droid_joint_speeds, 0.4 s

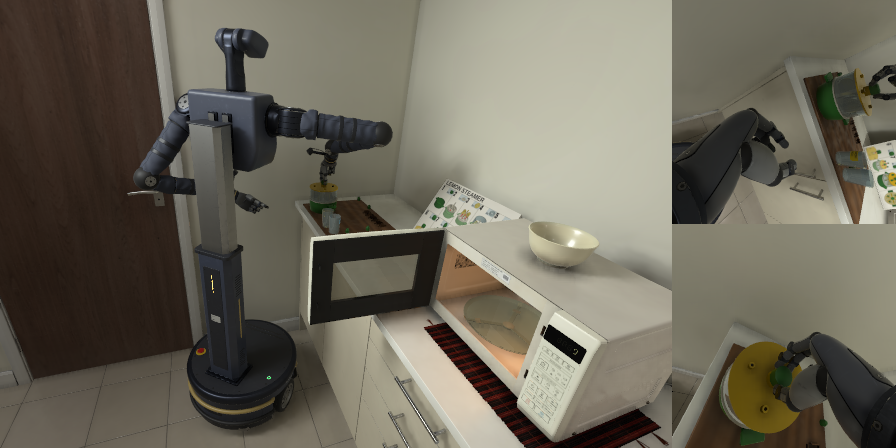R joints 82 66 -109 124 43 -41 49, 454 -204 163, 0 1 -100, 87 50 0, 21, tips 13 30 124, 25 64 125, 5 66 125, -11 43 56, -22 42 51. L joints -40 18 -19 118 61 -31 39, 239 8 62, -1 -98 -18, -84 -9 53, 10, tips 15 -30 124, 15 -64 125, 6 -44 74, -10 -40 66, -22 -39 59. Torso joints 905. Base. Camera -1109 -837 701, 86 30 -41, 36 -93 6

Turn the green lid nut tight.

[-0.19, -0.16, 0.16, 0.16, -0.48, -0.73, 1.09, 0.94, 0.000, 0.000, 0.000, 0.000, 0.000, 0.000, 0.000, 0.000, 0.000, 0.000, 0.000, 0.000, 0.000, 0.000, 0.000, 0.00, 0.00, 0.00, 0.00, 0.00, 0.00, 0.00, 0.90, 0.000, 0.000, 0.000, 0.000, 0.000, 0.000, 0.000, 0.000, 0.000, 0.000, 0.000, 0.000, 0.000, 0.000, 0.000, 0.001, 0.000, 0.000, 0.000]
